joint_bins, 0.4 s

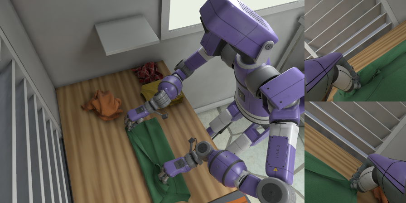R joints 42 29 -38 110 -12 -58 52, 559 -129 827, 42 0 -91, 91 1 42, 0, tips 16 44 124, 22 53 127, 3 50 126, -13 47 122. L joints 88 55 -105 123 -13 -70 103, 500 165 834, 42 0 -91, -91 0 -42, 0, tips 16 -39 125, 22 -52 126, 6 -50 125, -13 -47 122. Torso joints 425. Base. Camera 677 496 1823, -22 -58 -78, -93 36 0

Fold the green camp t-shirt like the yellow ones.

132 128 128 130 139 116 123 0 126 119 136 130 135 132 127 134 130 128 132 128 132 129 129 131 143 130 122 0 126 137 136 129 121 133 128 123 131 128 125 128 128 128 128 128
